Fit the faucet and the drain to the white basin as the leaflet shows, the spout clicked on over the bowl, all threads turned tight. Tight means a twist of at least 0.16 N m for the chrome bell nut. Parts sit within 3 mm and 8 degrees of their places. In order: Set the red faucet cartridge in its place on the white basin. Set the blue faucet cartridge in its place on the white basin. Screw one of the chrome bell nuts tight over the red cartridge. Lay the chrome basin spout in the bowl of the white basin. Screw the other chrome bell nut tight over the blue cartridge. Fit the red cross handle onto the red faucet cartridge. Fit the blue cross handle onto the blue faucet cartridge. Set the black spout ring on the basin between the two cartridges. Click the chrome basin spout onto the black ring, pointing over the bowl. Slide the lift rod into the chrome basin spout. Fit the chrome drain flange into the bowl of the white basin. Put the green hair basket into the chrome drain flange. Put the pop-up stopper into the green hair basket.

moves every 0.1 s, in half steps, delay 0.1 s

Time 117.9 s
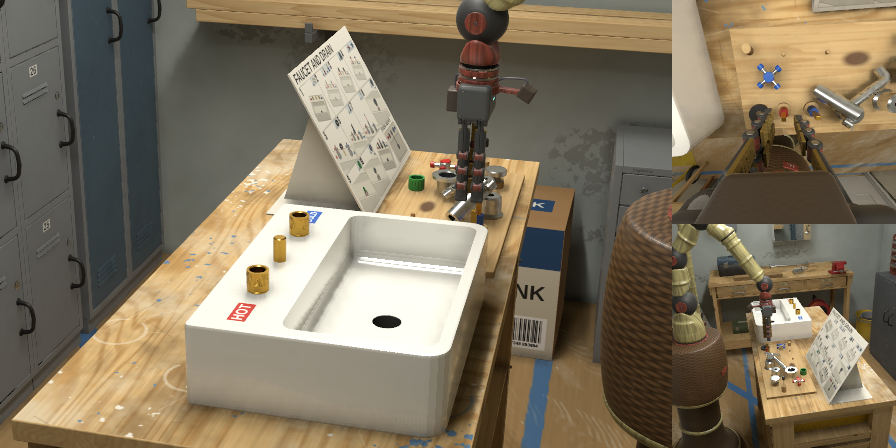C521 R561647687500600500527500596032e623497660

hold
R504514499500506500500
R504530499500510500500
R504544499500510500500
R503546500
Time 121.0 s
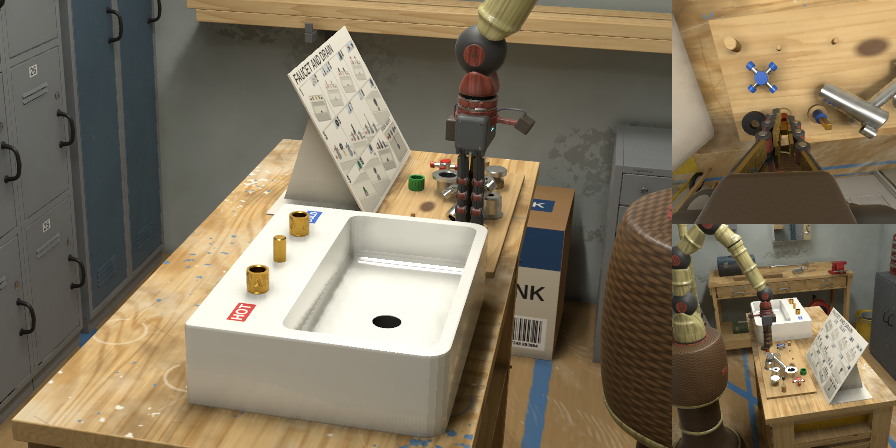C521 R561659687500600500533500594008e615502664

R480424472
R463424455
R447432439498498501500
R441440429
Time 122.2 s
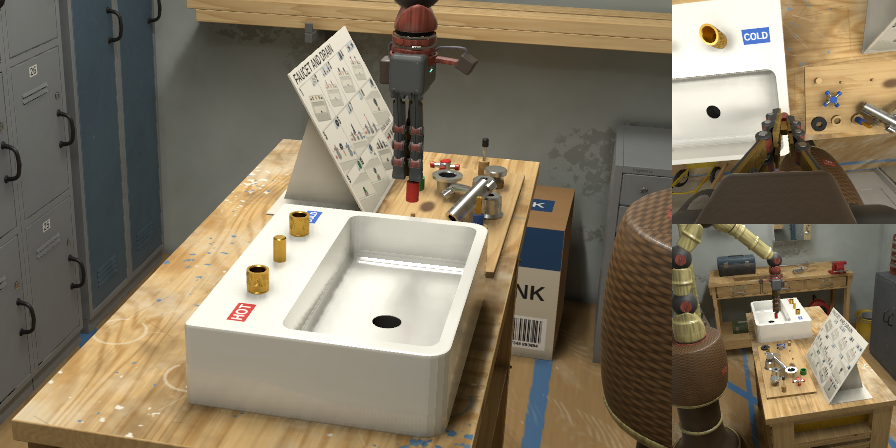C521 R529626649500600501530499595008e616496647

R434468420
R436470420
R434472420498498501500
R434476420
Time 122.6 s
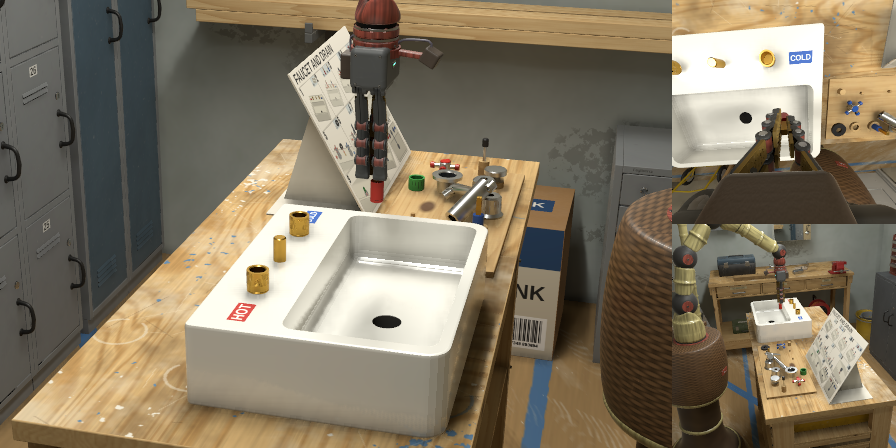C521 R515620632501600501529499596008e607499641

R434478420498498501500
R434480420
R434482420498498501500
R435486418
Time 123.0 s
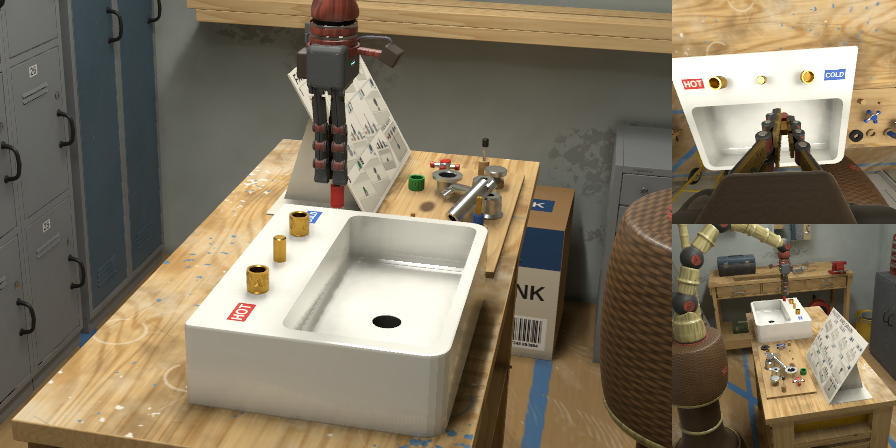C521 R500616615501600501527499596008e595506634

R434490417500498503500
R435498421500498503500
R437506424
R449518438497498502500
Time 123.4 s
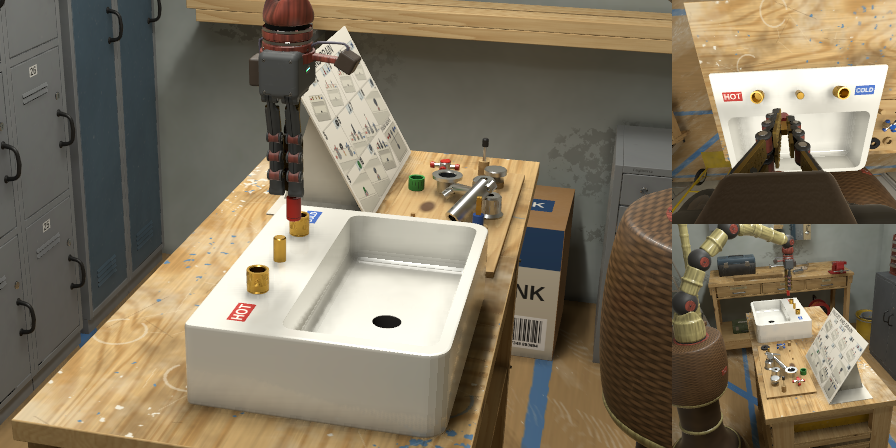C521 R485614597501600501526499597008e583516625

R463526455
R483526475
R496520491
R503508498
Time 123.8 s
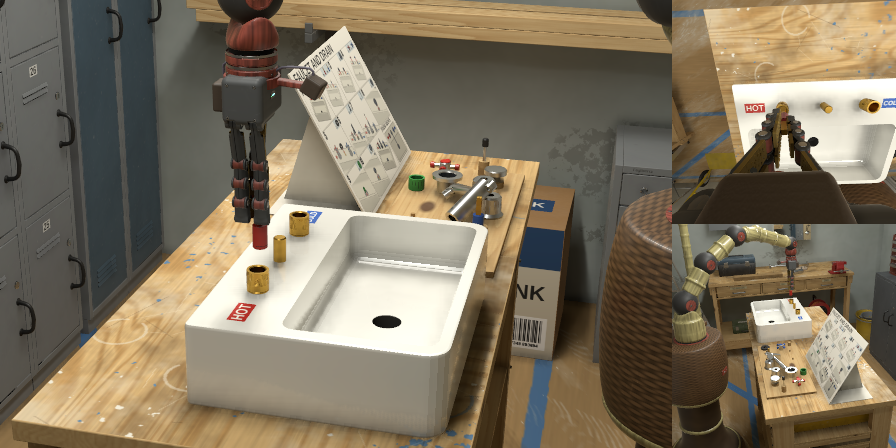C521 R476620586501600500525500597008e574526620

hold
R503496500
hold
hold
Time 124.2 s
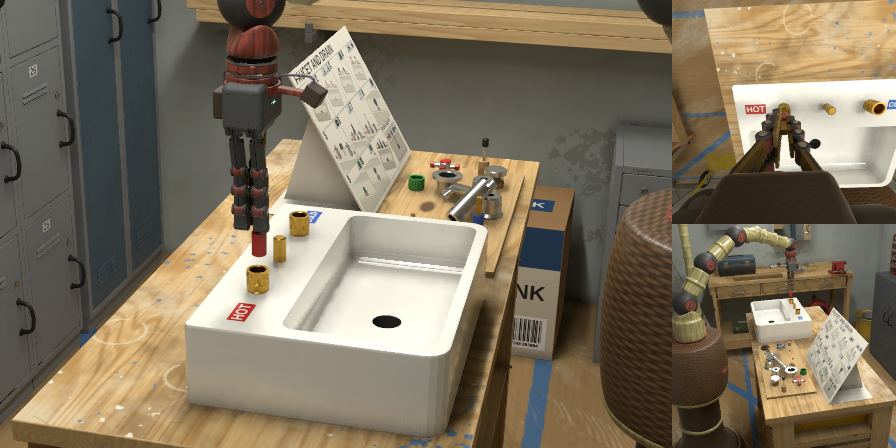C521 R476621586500600500525500597008e574526619

R503500500
R503504500502500499500
R503508500
R502510499
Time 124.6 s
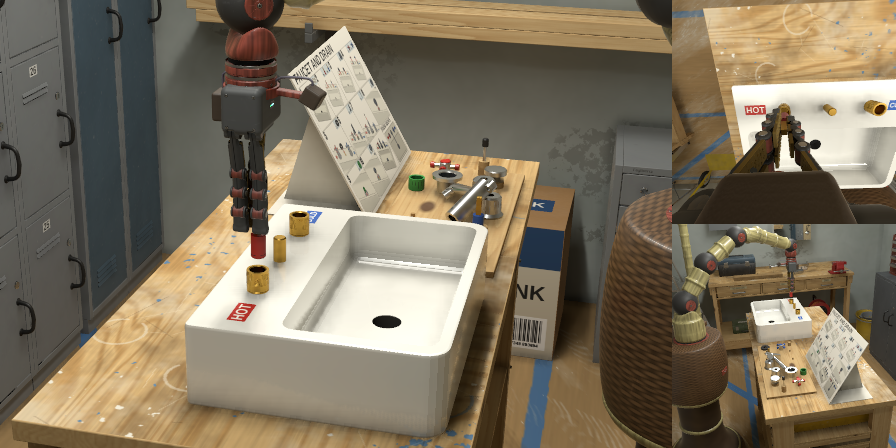C521 R476622586500600500525500597008e574527619

R503510500
R504508499
R504506499502502499500
R504506499
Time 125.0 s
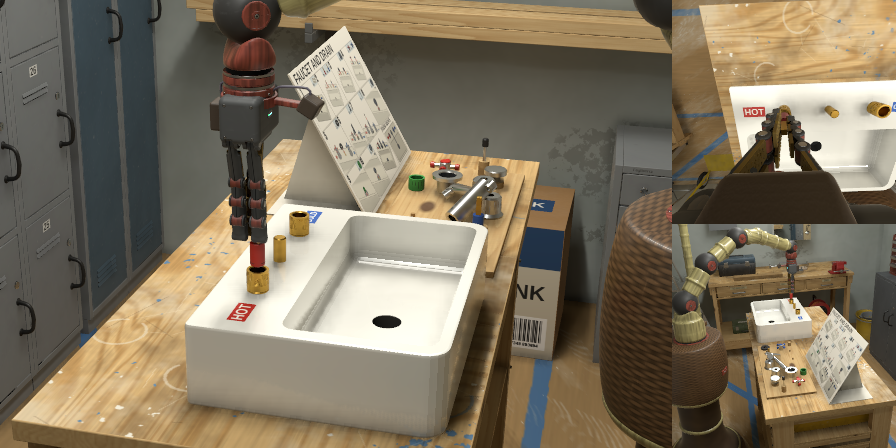C521 R476625586501600500525499597008e573528619

R503508500500500500500
R504508502
R504508502
R504508502
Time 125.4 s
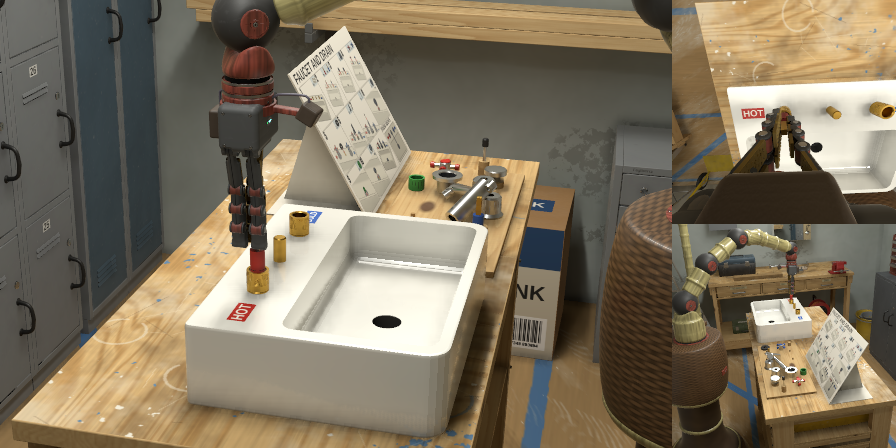C521 R476628586501600501525499597008e572529618

R503512500
R503516500
R504516499
R506518501
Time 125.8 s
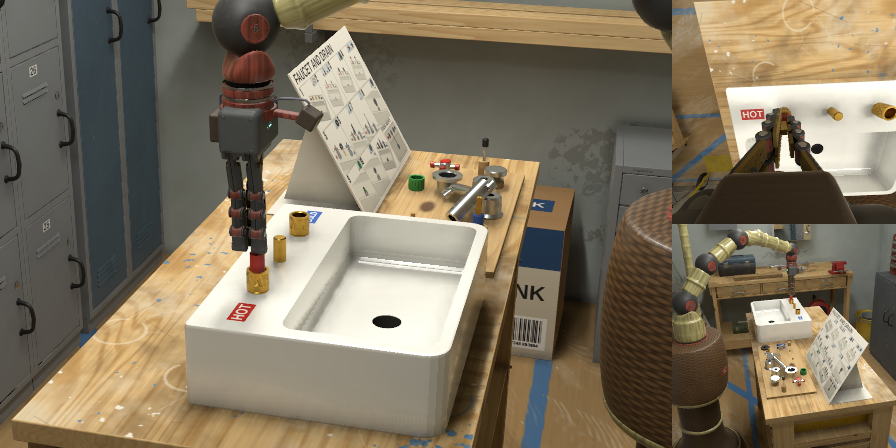C521 R475629586501600501525499597008e571530618

R506520501
R506520501
R506520501
R506522501
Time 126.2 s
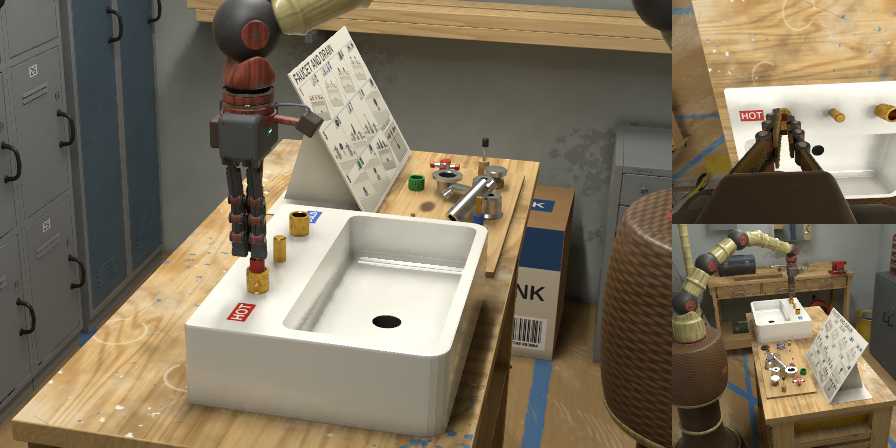C521 R475631586501600501525499597008e571531618

R506522501
R506520501
R506520501
R506522501
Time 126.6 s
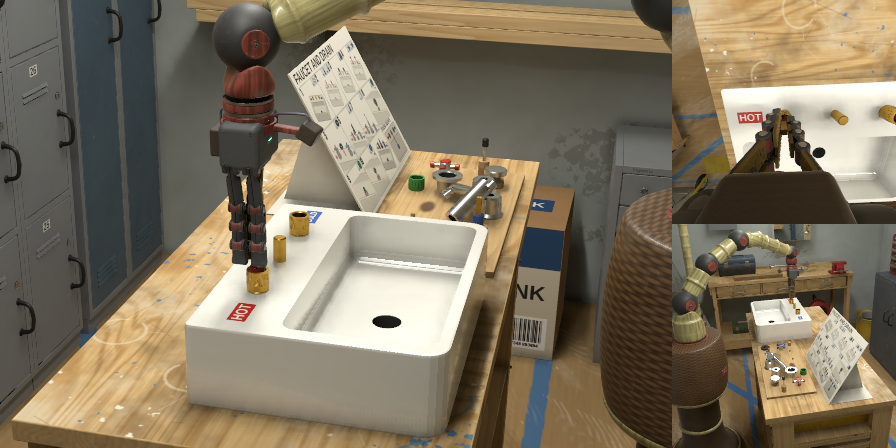C521 R475633586501600501525499597008e570532618

R504526499
R504532499
R502498499500500500500
R503498500
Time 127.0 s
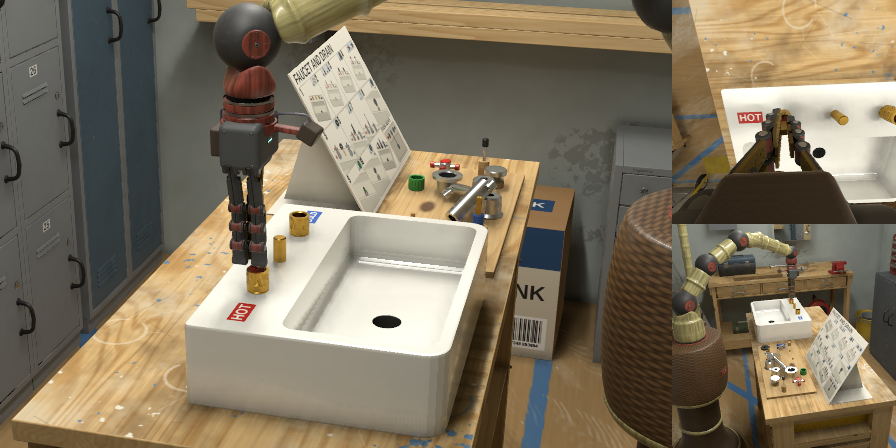C521 R475633586501600501525499597008e570532618

hold
hold
hold
hold
R506496501500500500500
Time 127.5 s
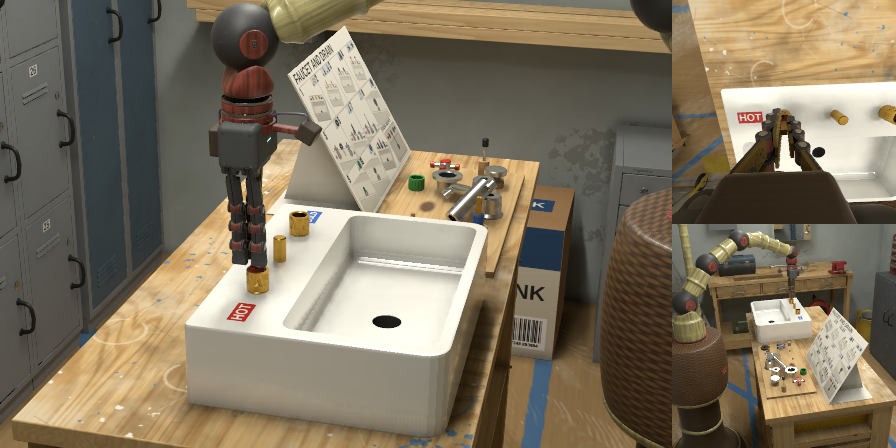C521 R475633586502600501525499597008e570532618

hold
hold
hold
R506496501500500500524
hold
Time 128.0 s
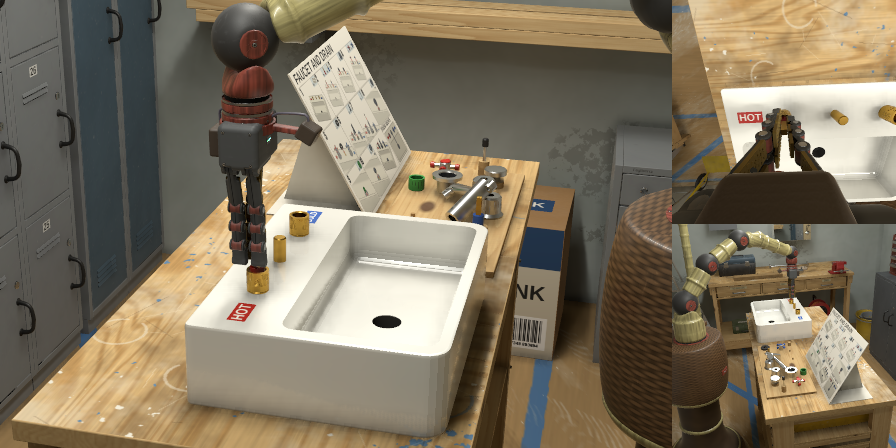C521 R475633586502600501525499597008e571531618

hold
hold
hold
hold
hold
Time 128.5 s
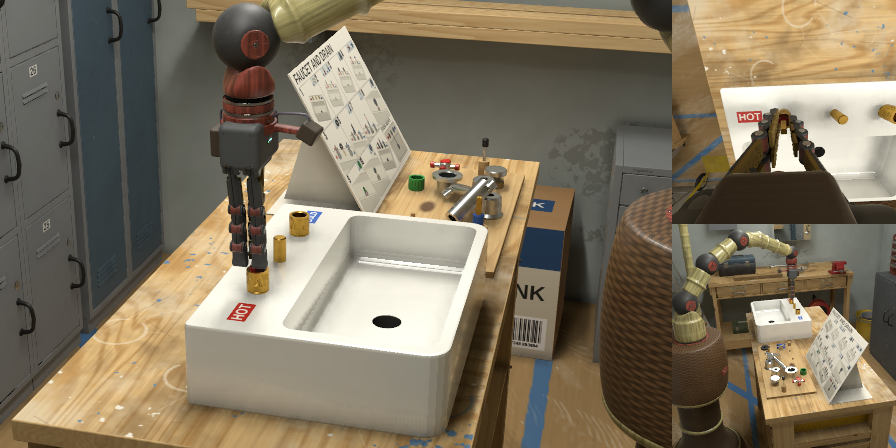C521 R476633586502600501525499597020e571531618

hold
R503496500
R503486500
R503470500
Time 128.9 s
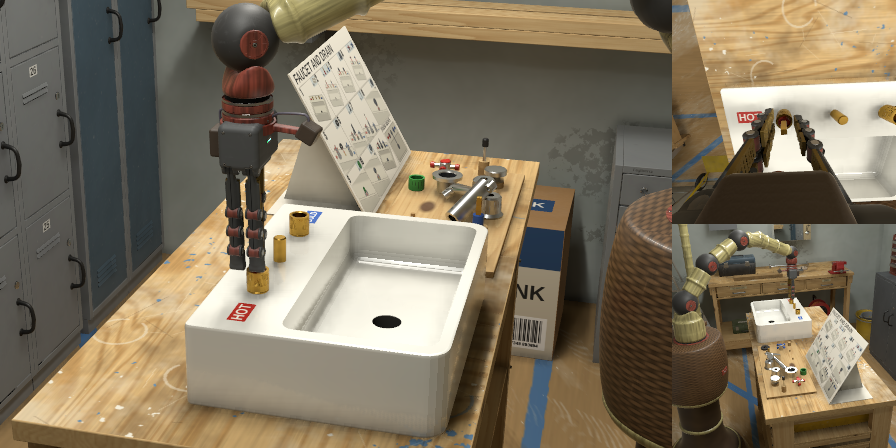C521 R476633586502600501525499597032e571531618

R507454503
R510448508
R527452528
R547462553
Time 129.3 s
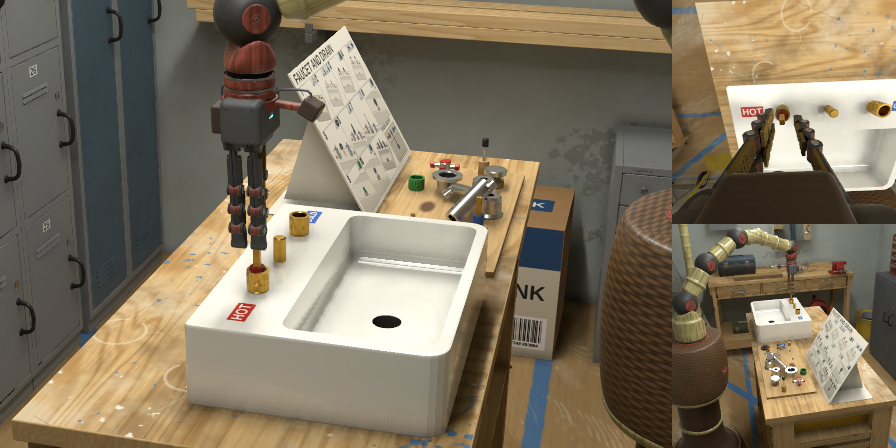C521 R477625587502600501525499597032e573528619

R565476574
R571486584
R574496587
R573500586500502500500
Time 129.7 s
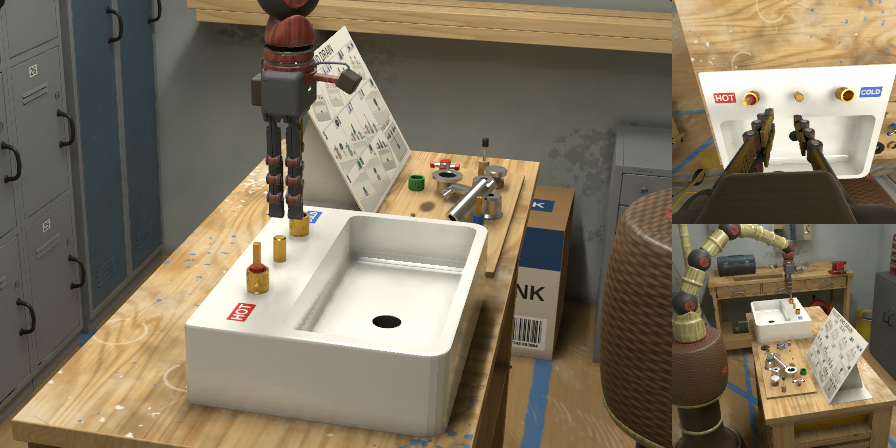C521 R489621603501600500525500597032e583516627

R573504586
R574506587
R574508588
R573508586
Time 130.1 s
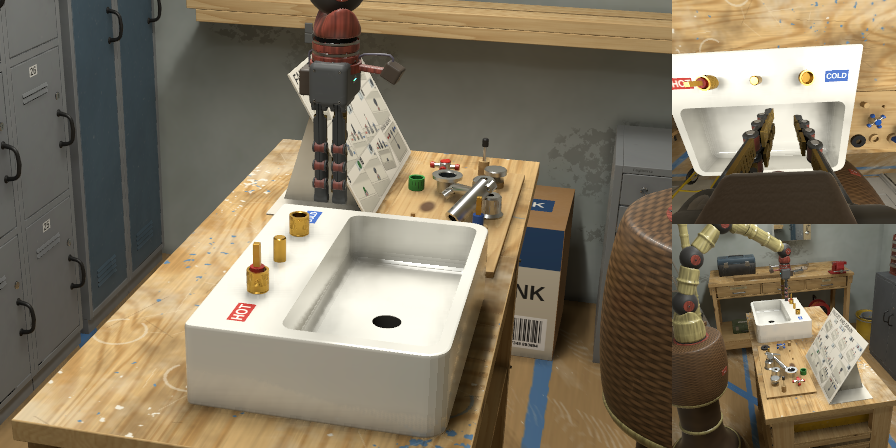C521 R504623621501600500526500597032e596506636

R574508588
R574510588503500500500
R573512586
R573514586
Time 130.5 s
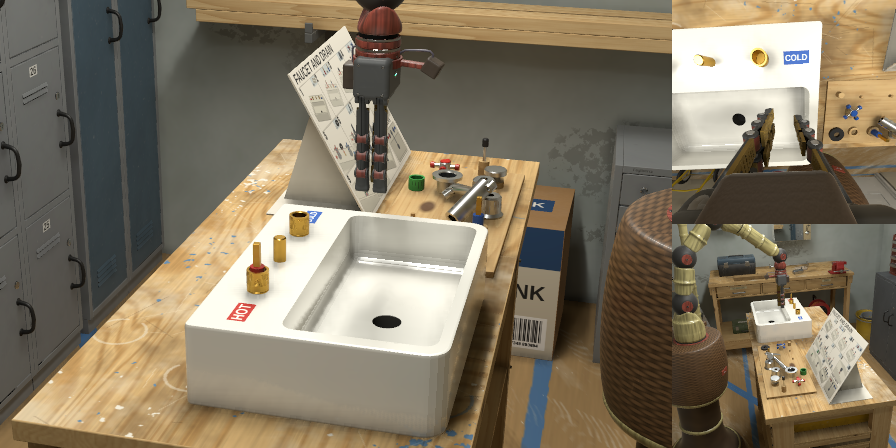C521 R519625640500600500526500597032e607500644

R573516586
R573516586
R573518586500502500500
R573518586
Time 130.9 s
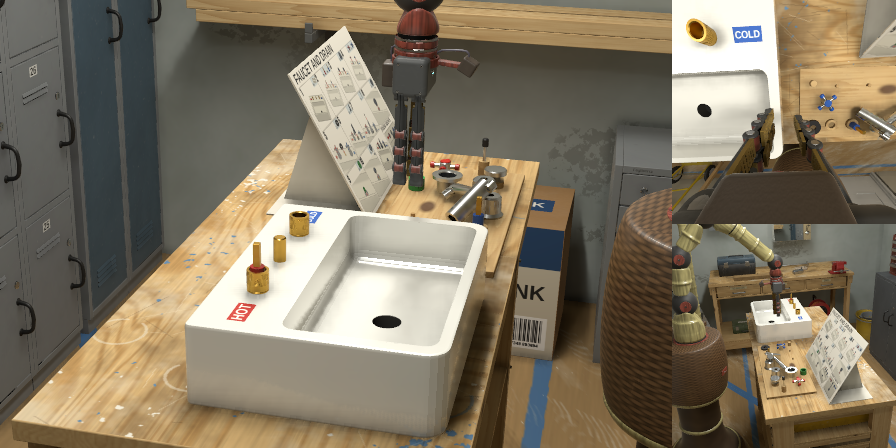C521 R534629658500600500526500597032e617497650

R573520586
R571522584
R570524585
R570526585
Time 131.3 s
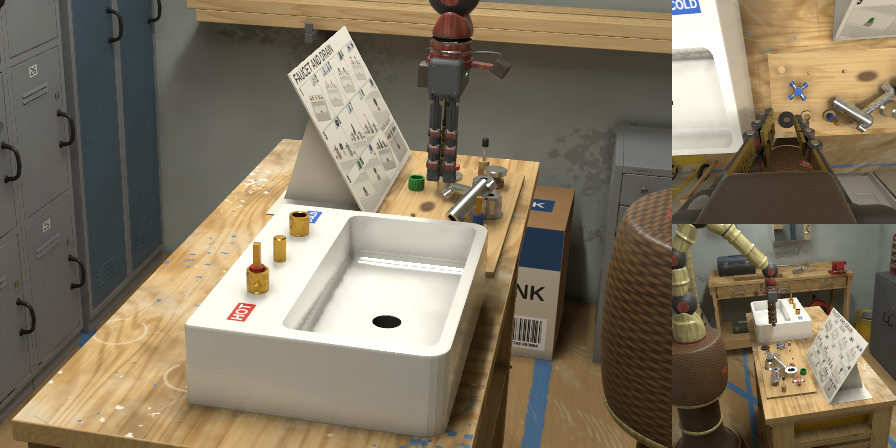C521 R549634676499600499527501596032e625495655

R569530584
R569532581
R559534571
R549536559
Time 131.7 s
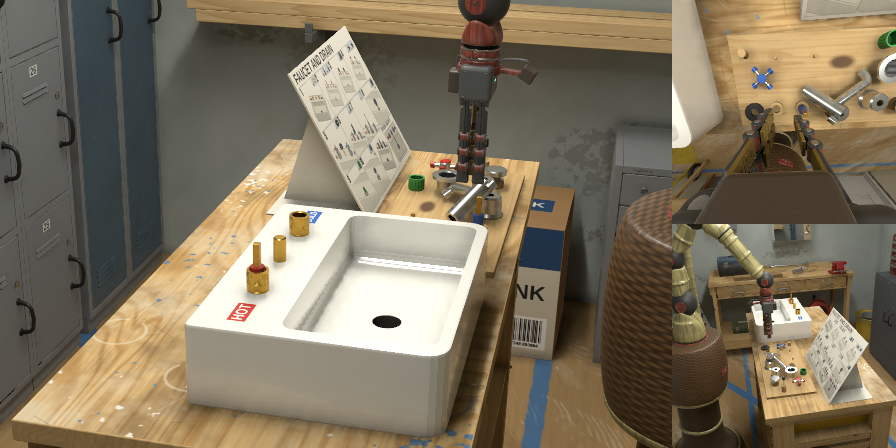C521 R563642694500600499527501596032e628496660

R533532540
R519526523
R509516509
hold
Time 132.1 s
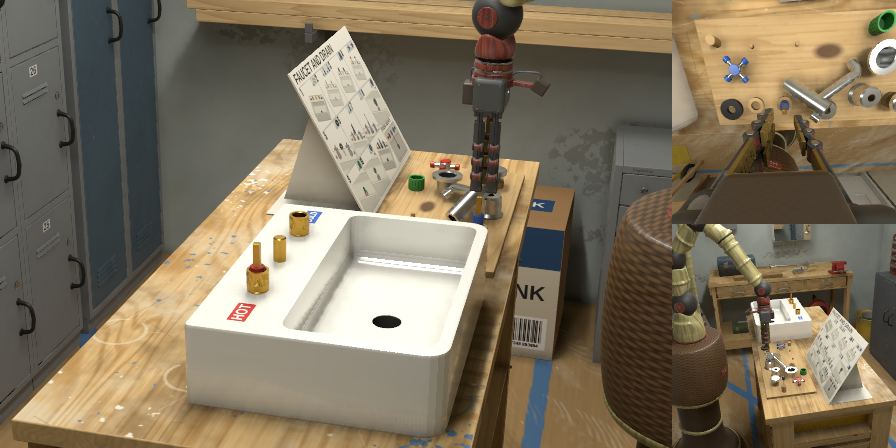C521 R569648701500600500527501596032e626498665

R503498500
hold
hold
R501506502500504500500
R498518501500508500500
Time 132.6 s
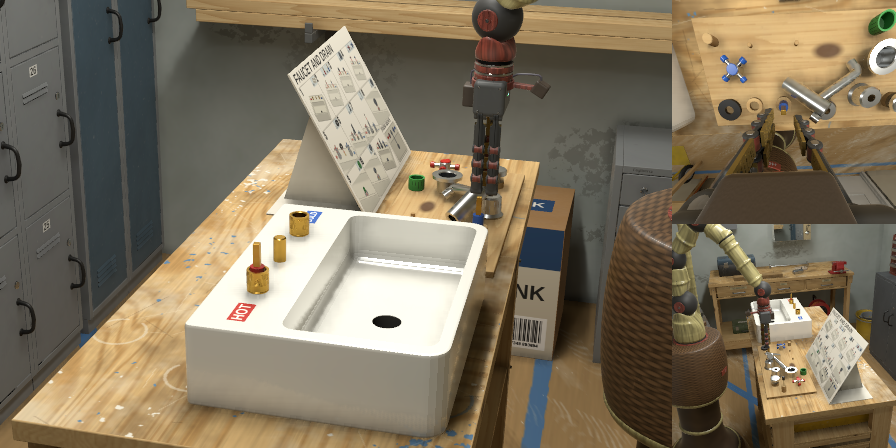C521 R569649701500600500527500596032e626498665

R498530501500508500500
R498538501
R503536500
R504526499
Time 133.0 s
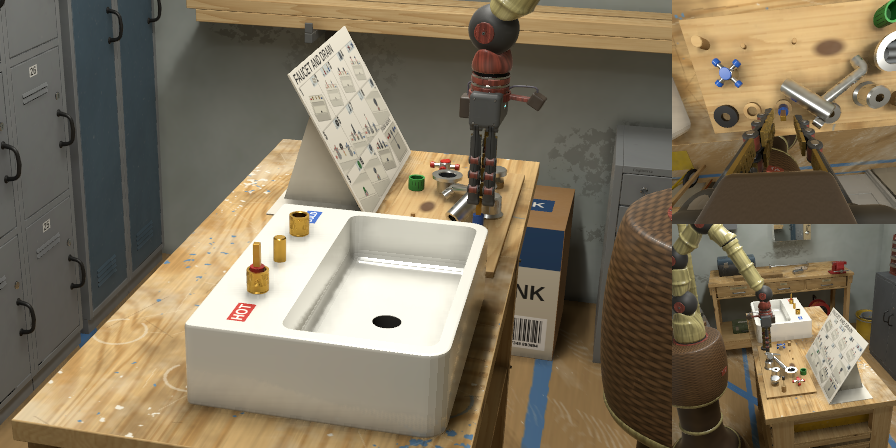C521 R568655701500600500531500595032e621501668

R504512499
R504504499
hold
R503498500501502502468
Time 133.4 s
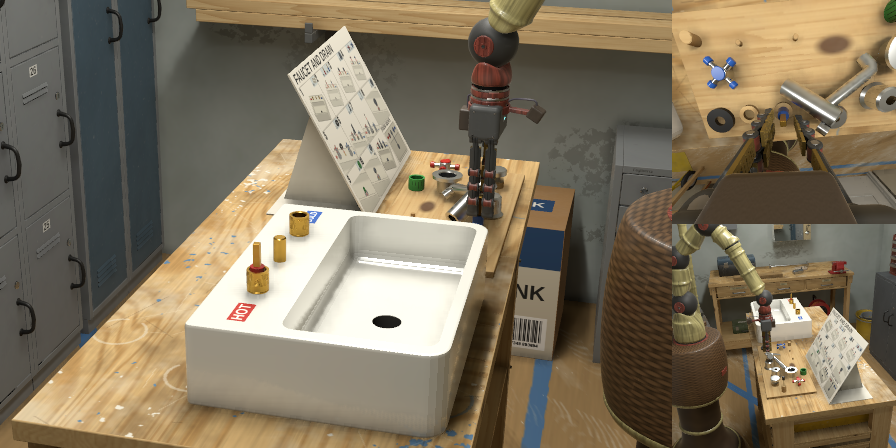C521 R568659701500600500531500595032e618503670

hold
R503496500500500500500
hold
hold
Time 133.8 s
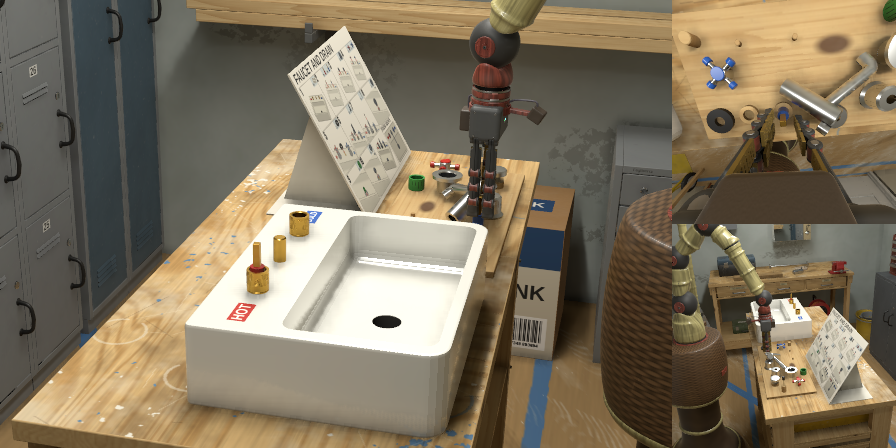C521 R568659701500600501532500595032e619503670

hold
hold
hold
hold
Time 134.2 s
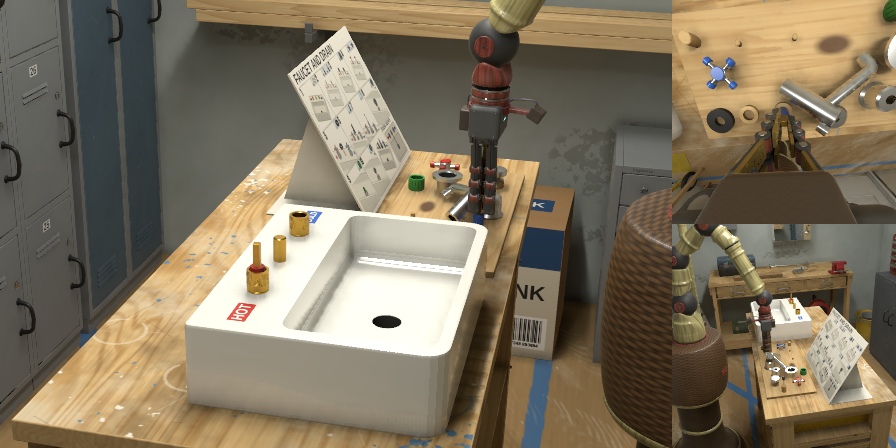C521 R568659701500600500532500595009e618503670

hold
hold
hold
R503482500
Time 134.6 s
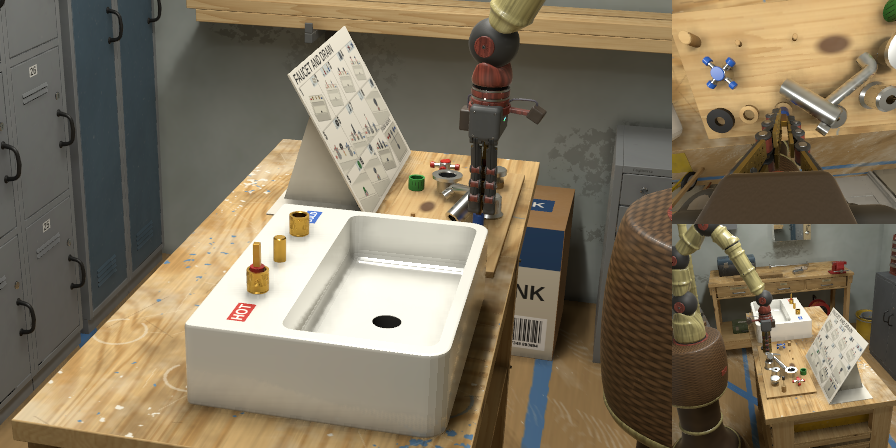C521 R568659701500600500532500595008e618503670

R502466499
R493454490
R482454481
R459452463
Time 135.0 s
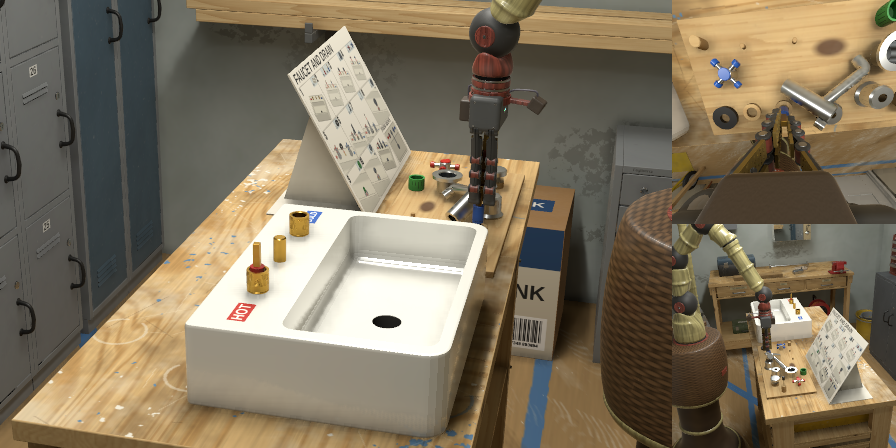C521 R568654701500600501532500595008e622501667

R439452448498498501500
R429452437
R424454434498498501500
R423458432
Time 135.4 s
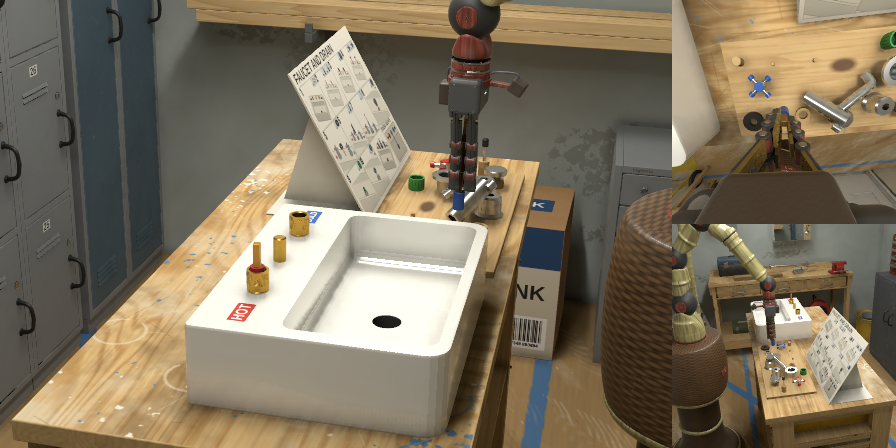C521 R556644691500600501531499595008e622498661

R423460432498498501500
R424462431
R422462430498498501500
R422464430
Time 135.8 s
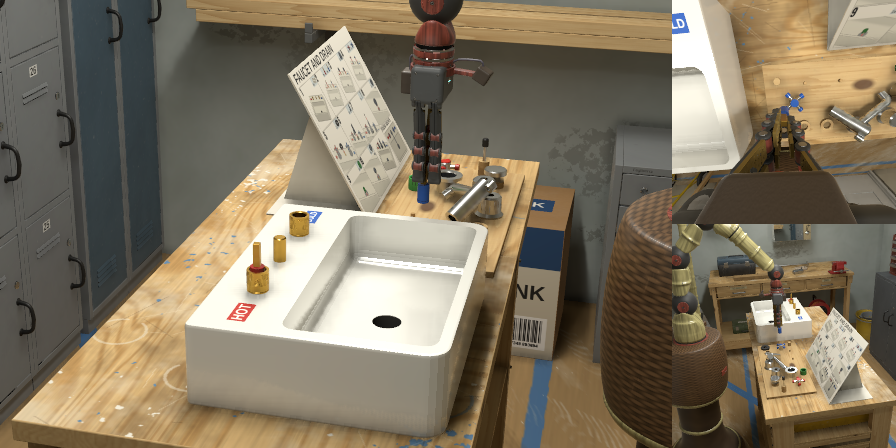C521 R539636676500600501530499595008e617498656

R422464430498498501500
R422466430
R422466430498496501500
R423468429
